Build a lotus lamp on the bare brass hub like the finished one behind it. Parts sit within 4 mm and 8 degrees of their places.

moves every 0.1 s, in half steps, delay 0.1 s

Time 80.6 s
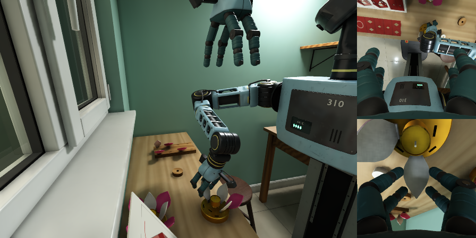C517 R521606378476593528426500433037t519473631i519527631m481523631r481477630e528537436 L529497348500600500471500596112t519566631i519434631m481434631r481566631e593471318

R504512499
hold
hold
R502500500
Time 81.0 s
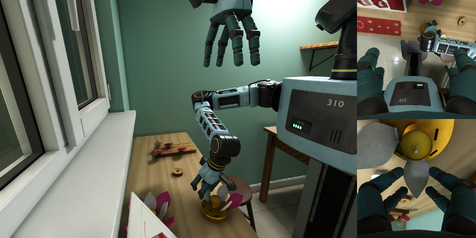C517 R522608377476593528426500433037t519473631i519527631m481523631r481477630e528539436 L529497348500600500471500596112t519566631i519434631m481434631r481566631e593471318

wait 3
Ri500498500
Rt500501500i500499500
Rt500499500i500501500m500501500r500499500
Rt500497500i500503500m500504500r500496500
Rt500495500i500505500m500506500r500494500
Rt500493500i500507500m500509501r500492501
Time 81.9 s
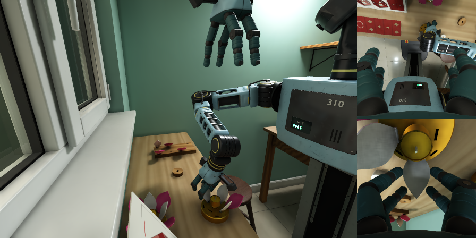C517 R521608378476593528426500433043t519470631i519530631m481526631r481474630e528539436 L529497348500600500471500596112t519566631i519434631m481434631r481566631e593471318

Rt500496500i500504500r500493501
Rm500505500
Rr500497500
R501496498
R501490498
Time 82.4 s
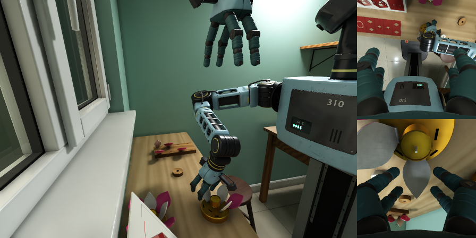C517 R521608378476593528426500433051t519466631i519534631m481533631r481467631e528539436 L529497348500600500471500596112t519566631i519434631m481434631r481566631e593471318

R502460500
R499432504500506500500
R489422521498524499500
R477432543495546497500
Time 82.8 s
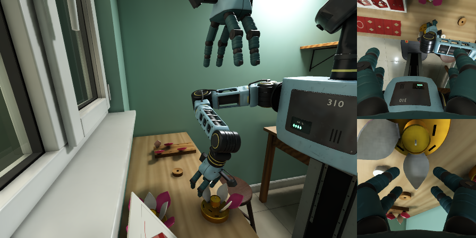C517 R521603378476593528425500434051t519466631i519534631m481533631r481467631e528536437 L529497348500600500471500596112t519566631i519434631m481434631r481566631e593471318

R460456572490576494500
R445478596488602495500
R434494611486618495500
R432498618485624499500
